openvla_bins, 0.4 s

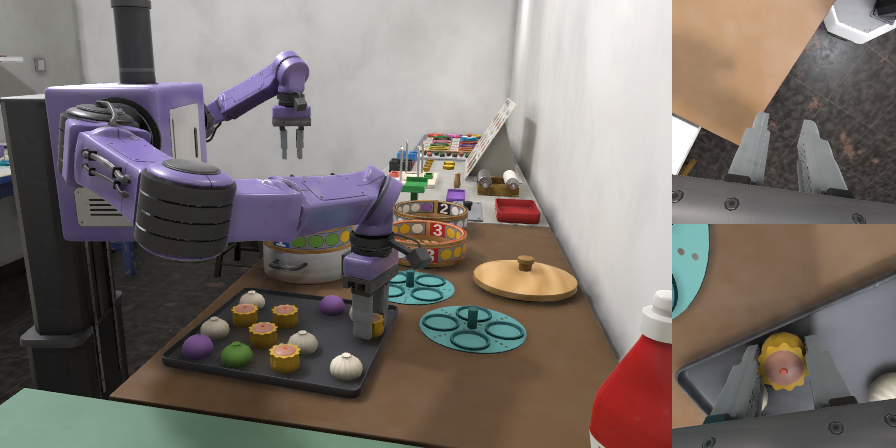R 55 159 884, 0 96 27, -52 23 -82, 39. L -114 -181 1438, 0 96 27, -99 4 -15, 29. Base. Camera 1303, 0 -96 -27

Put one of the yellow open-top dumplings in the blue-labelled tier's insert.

122 77 126 128 122 126 95 128 128 128 128 128 128 78 128 128 128
